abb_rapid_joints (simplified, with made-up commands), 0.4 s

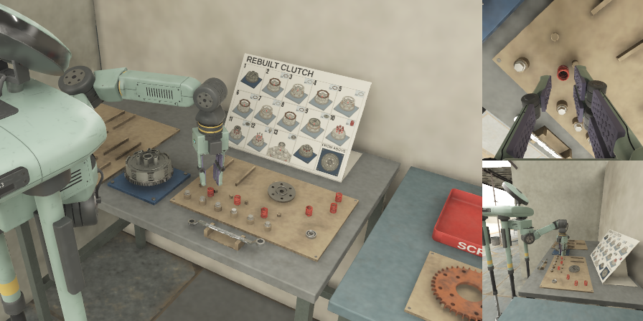R joints -51 109 74 121 66 94 -132, 598 -92 62, 0 0 -100, 85 -52 0, 28. Torso joints 585. Base. Camera -301 -855 856, 68 50 -53, 61 -79 3
MoveAbsJ [-51.0,108.6,73.7,120.9,65.7,94.0,-132.0], v10, fine, tool0;
g_MoveTo 28.3;
Set_torso [585.0];
Set_base [0.0,0.0,0.0];

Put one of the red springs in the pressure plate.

MoveAbsJ [-50.9,107.9,74.3,121.3,66.6,93.6,-132.5], v30, fine, tool0;
Set_torso [583.7];
